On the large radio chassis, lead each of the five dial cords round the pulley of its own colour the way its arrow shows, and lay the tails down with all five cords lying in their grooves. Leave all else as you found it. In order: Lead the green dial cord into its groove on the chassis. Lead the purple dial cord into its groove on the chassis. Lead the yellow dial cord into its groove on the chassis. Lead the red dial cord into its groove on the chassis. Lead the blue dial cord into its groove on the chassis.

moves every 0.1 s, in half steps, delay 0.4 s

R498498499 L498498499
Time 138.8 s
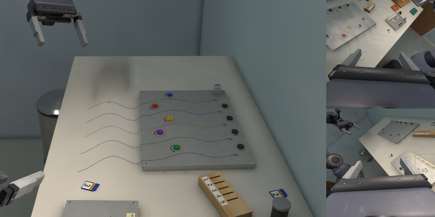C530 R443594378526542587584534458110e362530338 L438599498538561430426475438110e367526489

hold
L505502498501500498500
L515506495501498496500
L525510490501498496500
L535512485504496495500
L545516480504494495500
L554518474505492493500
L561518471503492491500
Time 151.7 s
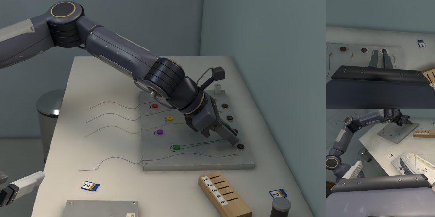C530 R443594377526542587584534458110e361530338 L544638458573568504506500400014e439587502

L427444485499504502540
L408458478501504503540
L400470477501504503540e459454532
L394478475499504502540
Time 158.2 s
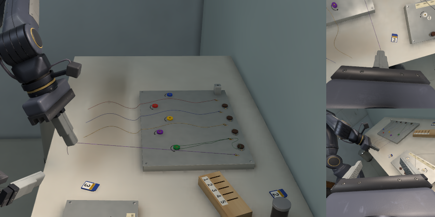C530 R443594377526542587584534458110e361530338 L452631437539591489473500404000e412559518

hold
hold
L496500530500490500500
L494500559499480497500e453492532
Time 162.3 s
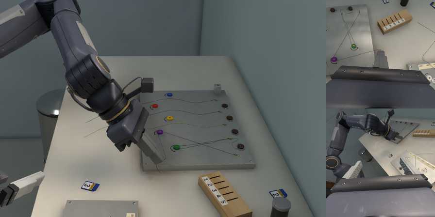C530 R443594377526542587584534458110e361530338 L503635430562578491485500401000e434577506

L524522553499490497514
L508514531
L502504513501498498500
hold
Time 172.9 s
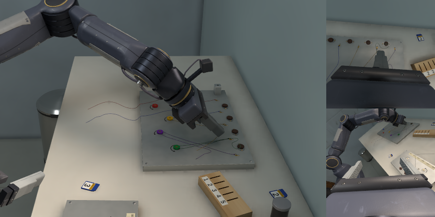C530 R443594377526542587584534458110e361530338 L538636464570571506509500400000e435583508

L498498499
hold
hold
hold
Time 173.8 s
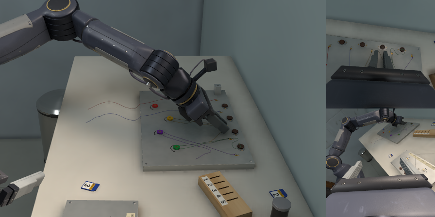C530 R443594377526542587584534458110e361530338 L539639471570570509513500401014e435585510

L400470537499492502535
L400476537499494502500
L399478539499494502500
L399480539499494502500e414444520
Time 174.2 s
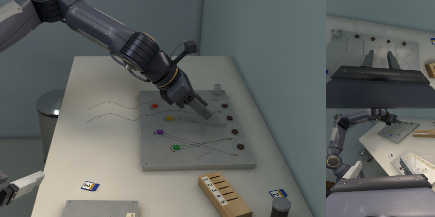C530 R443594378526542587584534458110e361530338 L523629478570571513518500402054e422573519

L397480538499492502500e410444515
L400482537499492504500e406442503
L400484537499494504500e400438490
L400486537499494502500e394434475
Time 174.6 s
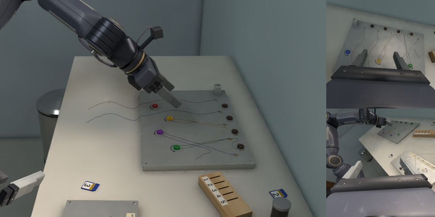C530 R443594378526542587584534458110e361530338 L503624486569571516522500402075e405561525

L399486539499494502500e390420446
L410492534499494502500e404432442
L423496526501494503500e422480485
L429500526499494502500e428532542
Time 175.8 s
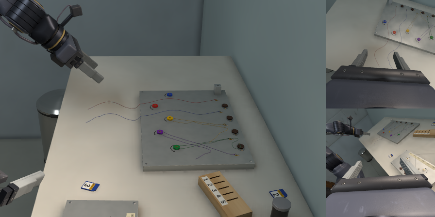C530 R443594378526542587584534458110e362530338 L457620503565573522532500405075e357553531

L499540515487486529460
L499542515486484533500
L498540512484484533462
L499540510482484532500
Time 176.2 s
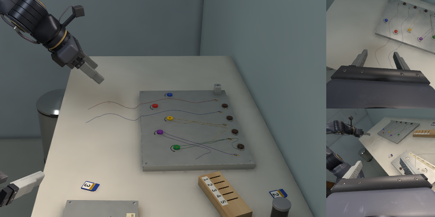C530 R443594377526542587584534458110e362530338 L457622504560576522535500406075e358553531

L497540508482484532500
L498538506482484532500
L497536503480484531500
L497534503481484529500
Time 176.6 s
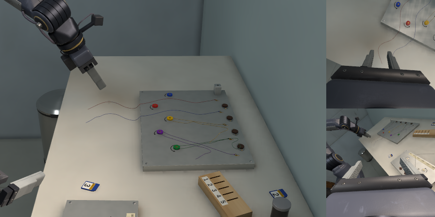C530 R443594377526542587584534458110e361530338 L457632507536592518547500412035e371553531

L497530503482486527500
L499526502483488524500
L498526499488492515500
L498526499e513526511
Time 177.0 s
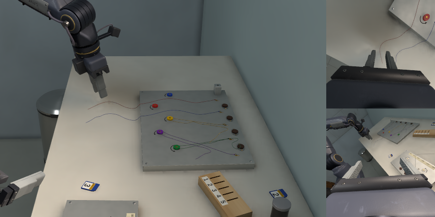C530 R443594378526542587584534458110e361530338 L457640508512599508557500418028e381560534

L498516499
hold
hold
L498504499500500500472
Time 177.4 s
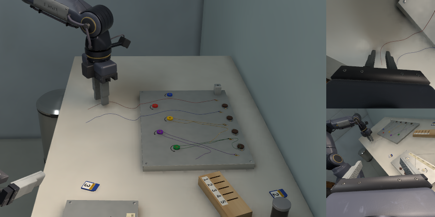C530 R443594378526542587584534458110e361530338 L457646508501600500561500421028e387567537

hold
hold
hold
hold
hold
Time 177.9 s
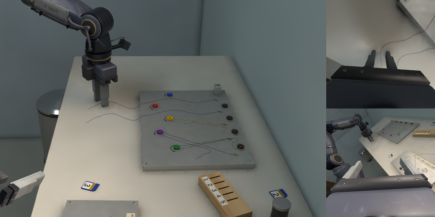C530 R443594378526542587584534458110e362530338 L457646508500600500561500421027e387567537

hold
hold
hold
hold
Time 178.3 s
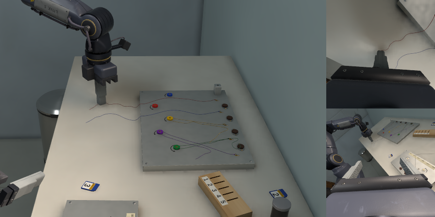C530 R443594377526542587584534458110e361530338 L457646508501600500561500421000e387567537

L496488499507502492500
L492474493512504483500
L485466482517508476500
L477472475520512473500
L471484468521514469500
L470496466519514471500e459456473
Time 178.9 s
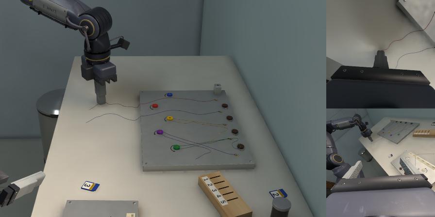C530 R444594378526542587584534458110e361530338 L457645508504600503560500420000e387566537

L474506472513514475500
L481510481509512482500
L487506489506508489500
hold
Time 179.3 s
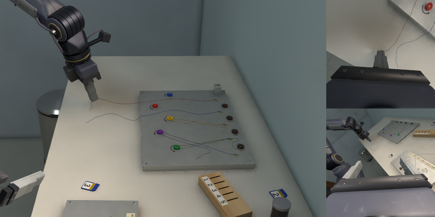C530 R443594378526542587584534458110e361530338 L452641503524596516554500416000e377555531

hold
hold
L502498475500508500500
L505498449501516498500
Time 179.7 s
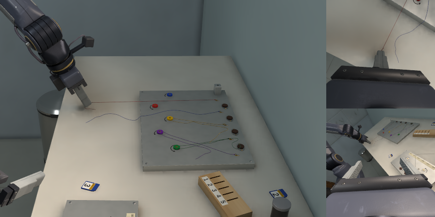C530 R443594377526542587584534458110e361530338 L449642499536591519547500412000e373550528

L511500432501522496500
L516498431502522494500e549508500
L526488422503526492500e556512499
L538476418503528491500e559512495
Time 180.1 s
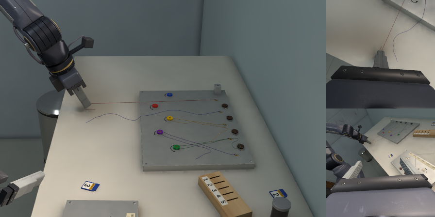C530 R443594378526542587584534458110e361530338 L450642494537591517542500409000e375550528

L553464417502530488500
L563458423502528488500
L576466429500524487500
L589480436501518485500e585538488
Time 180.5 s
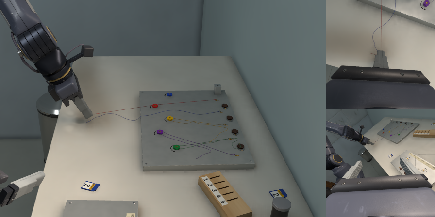C530 R443594378526542587584534458110e362530338 L454641481543589513528500404000e383551527

L597494447500514487500e589548487
L604498458500510487500e584550483
L609500475500506489500e572548481
L610500490500502489500e562546482
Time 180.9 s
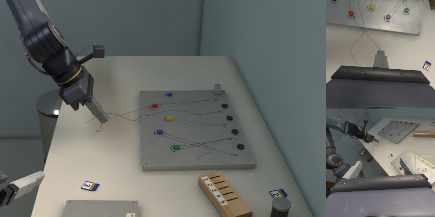C530 R443594377526542587584534458110e361530338 L471634464554584505509500400000e401556524

L610500507500498487500e553544483
L608498524500494487500e543540486
L606500542501492490500e536538489
L599498556501490490500e528536493
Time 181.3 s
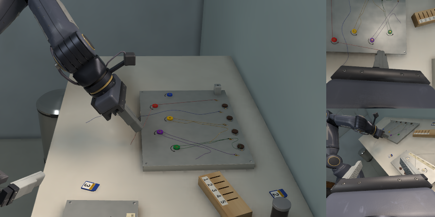C530 R443594377526542587584534458110e361530338 L493634458559580502504500400000e417566520

L587498571501486490500e516532502
L577498582500484489500
L563498597501484492500
L549500602500484494500
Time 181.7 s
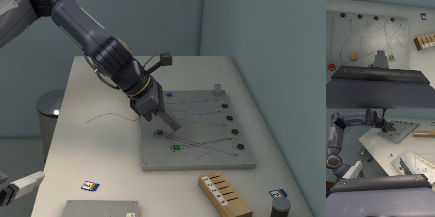C530 R443594377526542587584534458110e361530338 L515634465564576506509501400000e424574517

L528504606500482494500
L513512607502482494500
L497522586501486496500e485516524
L486526559501490498514e486516522
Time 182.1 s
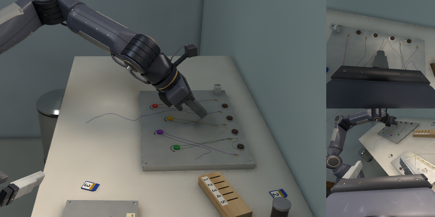C530 R443594378526542587584534458110e361530338 L529634483567573514520500402000e426578518

L486518529500494500500
hold
hold
hold
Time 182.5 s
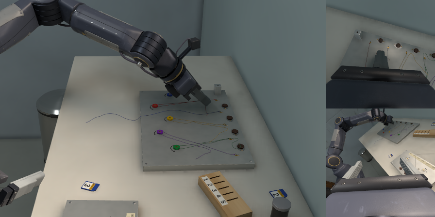C530 R443594378526542587584534458110e361530338 L530639501567571521530500405000e422581523

hold
hold
L479470495500500500540
L455446490500502500540
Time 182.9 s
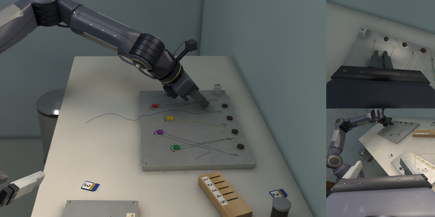C530 R443594378526542587584534458110e361530338 L529640502566571522531500405014e422581524

L427436485500504500540
L407450480499504502540
L396456476499504502540e427438514
L392462476499504502540
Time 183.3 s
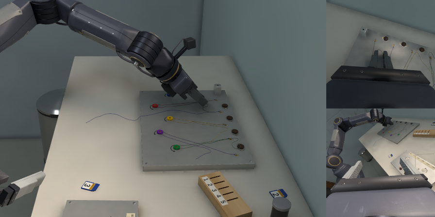C530 R443594378526542587584534458110e361530338 L525634501567571521531500405014e418576525

L387466477499504502530
L390470476
L390472476499502502500e410432479
L390476476499504502500e405432468
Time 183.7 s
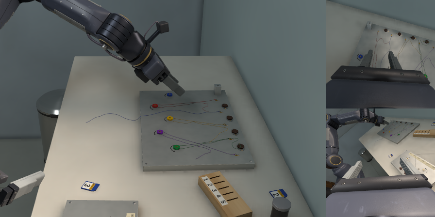C530 R443594378526542587584534458110e361530338 L505625497567572519528500404060e403563528

L392482476499504502500e403436461
L396486476499504502500e412468484
L404492477499504502500e426508518
L411498481
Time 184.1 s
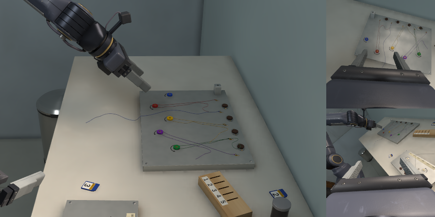C530 R443594378526542587584535458110e361530338 L483620492567572518526500403076e384548524

L436500488499502502500
L472498494
hold
L498498499
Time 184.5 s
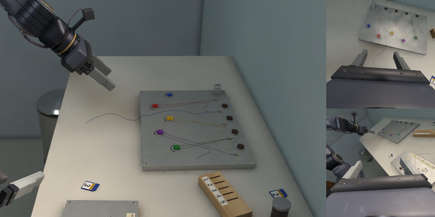C530 R443594377526542587584534458110e362530338 L465618488567573516523500403076e371545523

L497498501
L497498501500500500460
L499508504498496506460
L500522511497490516460
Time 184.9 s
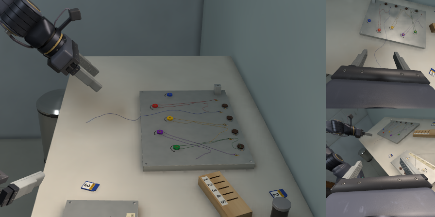C530 R443594377526542587584534458110e362530338 L459618487566573516523500403076e365548526

L502534513493486525500
L502538513490484528467
L500540511489484530500
L500540511489482530500
L499538510487482529500
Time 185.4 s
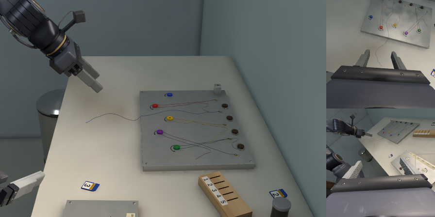C530 R443594377526542587584534458110e362530338 L460622489558580517529500404047e369545523

L499538508486482529500
L498536506486484529500
L499536504486484527500
L499534504484484526500
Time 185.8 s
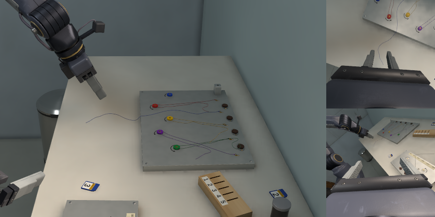C530 R443594377526542587584534458110e362530338 L460631491537591516540500408028e379545522

L499532504484484526500
L497528501485484524500
L498526499487486519500
L498524499492492512500
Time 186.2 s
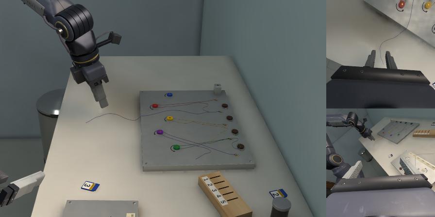C530 R443594378526542587584534458110e361530338 L460638492516598509551500414028e389554527

L498524499
L498516499
L498506499500500500500
hold
